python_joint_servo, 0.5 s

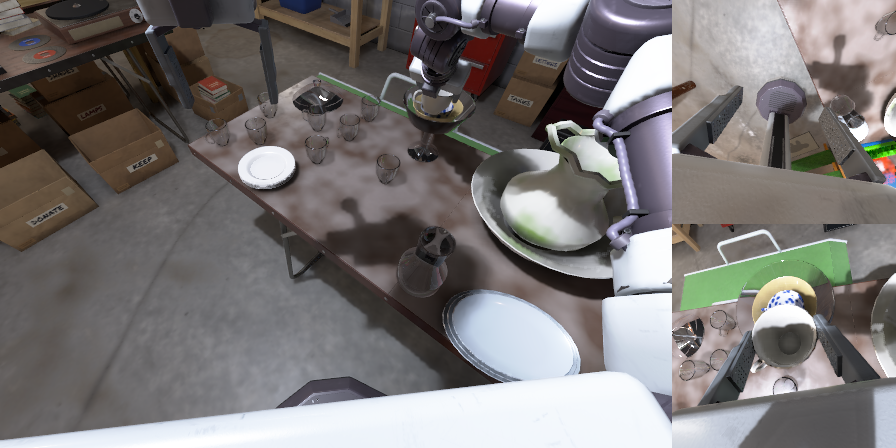R joints 107 23 -114 64 -69 -21 -12, 758 -319 975, 57 -40 -72, -61 -79 -5, 75. L joints 144 9 -126 84 -74 55 156, 505 100 1136, 0 0 -100, 0 -100 0, 104. Torso joints 641. Camera 129 -8 1342, 58 -6 -81, -10 -100 0
right.servo_j([1.872, 0.406, -1.995, 1.119, -1.208, -0.370, -0.215])
right.gripper.move(0.075)
left.servo_j([2.517, 0.159, -2.198, 1.473, -1.288, 0.960, 2.716])
left.gripper.move(0.104)
torso.move(0.641)

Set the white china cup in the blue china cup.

right.servo_j([1.808, 0.320, -2.045, 0.759, -1.069, -0.239, -0.459])
right.gripper.move(0.055)
left.servo_j([2.518, 0.160, -2.197, 1.474, -1.288, 0.959, 2.716])
